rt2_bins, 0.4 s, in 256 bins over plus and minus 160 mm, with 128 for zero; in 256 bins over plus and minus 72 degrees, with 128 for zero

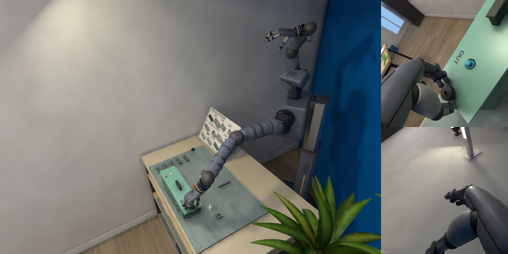R 222 8 826, 68 7 -73, 59 54 60, 96, tips 15 -12 123, 21 106 124, 4 106 125, -13 107 122, -28 104 102. L 399 850 108, -8 12 -99, -81 -59 -1, 34, tips 16 -23 124, 24 -73 125, 6 -71 126, -9 -40 63, -21 -39 57. Base. Camera -142 1558 1219, 48 -70 -53, -85 -52 -10

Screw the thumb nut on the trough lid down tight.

0 128 128 128 128 128 128 0 128 128 128 128 128 128 128 128 128 128 128 128 128 128 128 129 125 141 128 128 128 166 128 128 128 128 129 128 128 128 128 127 128 129 128 128 130 128 128 128
